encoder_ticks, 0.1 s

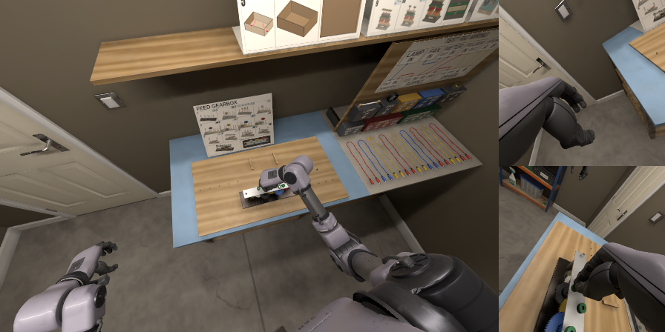R joints -2 14 117 45 -89 -47, 410 -234 140, 0 1 -100, 50 87 1, 0, tips 14 42 124, 21 50 125, 5 47 124, -12 42 58, -28 40 53. L joints -9 36 122 26 -72 19, 440 390 206, 0 0 -100, -100 0 0, 44, tips 15 -18 124, 23 -76 126, 5 -76 125, -13 -76 122, -34 -77 109. Torso joints 796. Base. Head -29 62. Camera 216 -31 870, 41 -23 -88, -49 -87 0
2024,2211,3377,2556,1033,1512,0,14,42,124,21,50,125,5,47,124,-12,42,58,-28,40,53,1950,2462,3438,2341,1226,2267,44,15,-18,124,23,-76,126,5,-76,125,-13,-76,122,-34,-77,109,796,0,0,2048,1714,2753

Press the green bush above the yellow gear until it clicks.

2033,2288,3350,2626,1068,1519,0,18,64,114,20,39,120,5,40,120,-12,42,58,-28,39,52,1950,2462,3437,2340,1227,2267,44,14,-17,124,24,-76,126,5,-76,125,-14,-76,122,-35,-77,109,797,0,0,2048,1715,2751
